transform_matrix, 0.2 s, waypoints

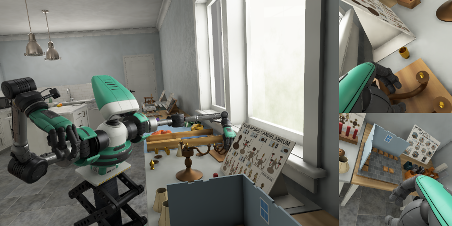R 465 -503 350, -1 1 -100, 96 27 -1, 27, tips 15 26 124, 24 68 126, 7 68 126, -10 40 67, -21 39 59. L 587 507 56, -10 -9 -99, -67 74 0, 26, tips 15 -26 124, 24 -67 125, 6 -67 125, -10 -40 66, -21 -39 60. Base. Camera 1044 -833 538, -54 83 -16, 84 54 -8
right matrix: -0.270 0.963 -0.008 0.465 0.963 0.270 0.005 -0.503 0.007 -0.006 -1.000 0.350; gripper: 0.027; thumb: 0.015 0.026 0.124; index: 0.024 0.068 0.126; middle: 0.007 0.068 0.126; ring: -0.010 0.040 0.067; little: -0.021 0.039 0.059
left matrix: -0.735 -0.670 -0.101 0.587 -0.665 0.742 -0.085 0.507 0.132 0.005 -0.991 0.056; gripper: 0.026; thumb: 0.015 -0.026 0.124; index: 0.024 -0.067 0.125; middle: 0.006 -0.067 0.125; ring: -0.010 -0.040 0.066; little: -0.021 -0.039 0.060
base: 0.000 0.000 0.000

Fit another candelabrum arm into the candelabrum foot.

right matrix: -0.259 0.966 -0.007 0.466 0.966 0.259 0.006 -0.503 0.007 -0.005 -1.000 0.351; ring: -0.010 0.040 0.066
left matrix: -0.735 -0.671 -0.099 0.587 -0.666 0.741 -0.085 0.507 0.131 0.004 -0.991 0.050; thumb: 0.015 -0.026 0.125; index: 0.024 -0.067 0.126
